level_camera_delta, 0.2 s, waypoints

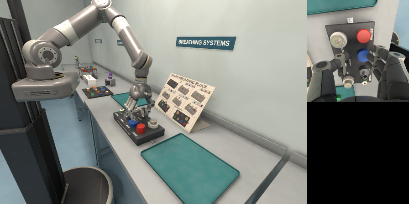R -59 365 685, -3 100 -2, -89 -3 -46, 51, tips 0 -38 176, 30 35 178, 0 36 178, -30 36 178. Base. Camera 487, 2 39 92, 100 -4 0

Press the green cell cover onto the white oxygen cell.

R498499509500484500499t500499500i500500500m500500500r500499500
